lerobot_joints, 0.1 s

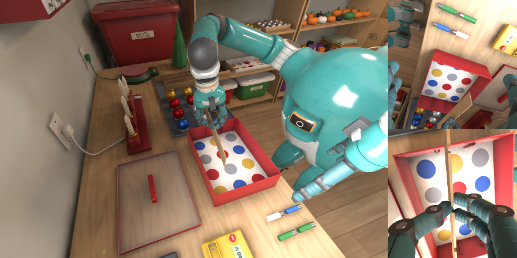R joints 135 46 -84 86 120 -96 -104, 478 -31 143, -15 -2 -99, -98 13 15, 0, tips 0 -8 145, 12 7 146, -12 7 146. L joints 39 132 12 117 -36 78 57, 370 251 221, 9 -24 -97, 95 33 1, 126, tips 0 75 145, 12 -74 147, -12 -74 147. Torso joints 383. Base. Camera 654 364 534, -20 -70 -69, -95 30 -4
{"right_j1.pos": 135.0, "right_j2.pos": 46.0, "right_j3.pos": -84.3, "right_j4.pos": 85.6, "right_j5.pos": 120.3, "right_j6.pos": -95.7, "right_j7.pos": -103.6, "right_grip.pos": 0, "right_thumb_x.pos": 0.0, "right_thumb_y.pos": -7.9, "right_thumb_z.pos": 144.7, "right_index_x.pos": 11.5, "right_index_y.pos": 7.0, "right_index_z.pos": 145.9, "right_middle_x.pos": -11.5, "right_middle_y.pos": 7.1, "right_middle_z.pos": 145.9, "left_j1.pos": 38.9, "left_j2.pos": 132.2, "left_j3.pos": 12.4, "left_j4.pos": 117.5, "left_j5.pos": -35.8, "left_j6.pos": 77.7, "left_j7.pos": 57.4, "left_grip.pos": 100, "left_thumb_x.pos": 0.0, "left_thumb_y.pos": 75.1, "left_thumb_z.pos": 145.4, "left_index_x.pos": 11.5, "left_index_y.pos": -74.1, "left_index_z.pos": 146.5, "left_middle_x.pos": -11.5, "left_middle_y.pos": -74.1, "left_middle_z.pos": 146.5, "t1.pos": 382.5, "forward.pos": 0.0, "left.pos": 0.0, "turn_left.pos": 0.0}

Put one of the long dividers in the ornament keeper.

{"right_j1.pos": 135.1, "right_j2.pos": 38.9, "right_j3.pos": -82.7, "right_j4.pos": 80.0, "right_j5.pos": 118.8, "right_j6.pos": -96.8, "right_j7.pos": -107.6, "right_grip.pos": 0, "right_thumb_x.pos": 0.0, "right_thumb_y.pos": 3.6, "right_thumb_z.pos": 138.9, "right_index_x.pos": 11.5, "right_index_y.pos": -1.8, "right_index_z.pos": 142.0, "right_middle_x.pos": -11.5, "right_middle_y.pos": -1.8, "right_middle_z.pos": 142.0, "left_j1.pos": 38.9, "left_j2.pos": 132.1, "left_j3.pos": 12.4, "left_j4.pos": 117.5, "left_j5.pos": -35.7, "left_j6.pos": 77.7, "left_j7.pos": 57.4, "left_grip.pos": 100, "left_thumb_x.pos": 0.0, "left_thumb_y.pos": 75.1, "left_thumb_z.pos": 145.4, "left_index_x.pos": 11.5, "left_index_y.pos": -74.1, "left_index_z.pos": 146.5, "left_middle_x.pos": -11.5, "left_middle_y.pos": -74.1, "left_middle_z.pos": 146.5, "t1.pos": 382.5, "forward.pos": 0.0, "left.pos": 0.1, "turn_left.pos": 0.0}
